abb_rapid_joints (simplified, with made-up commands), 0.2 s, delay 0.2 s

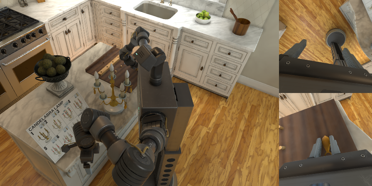R joints 73 90 -127 96 -71 -32 55, 85 -747 54, -46 -49 -74, -75 66 3, 25. L joints 160 50 -131 131 -79 41 159, 359 361 441, 0 0 -100, 0 -100 0, 110. Torso joints 915. Base. Camera 196 809 1341, -6 -69 -73, -100 4 4
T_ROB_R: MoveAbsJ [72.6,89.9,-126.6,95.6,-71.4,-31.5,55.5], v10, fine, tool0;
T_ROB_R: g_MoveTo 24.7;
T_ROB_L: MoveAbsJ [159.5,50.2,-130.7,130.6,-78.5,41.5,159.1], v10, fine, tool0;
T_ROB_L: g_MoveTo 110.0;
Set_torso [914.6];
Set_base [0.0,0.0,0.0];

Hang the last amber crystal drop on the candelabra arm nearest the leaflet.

T_ROB_R: MoveAbsJ [76.3,88.0,-119.7,95.4,-77.3,-27.3,41.6], v300, fine, tool0;
T_ROB_R: g_MoveTo 18.7;
T_ROB_L: MoveAbsJ [159.3,50.1,-130.7,130.4,-78.5,41.4,159.0], v10, fine, tool0;
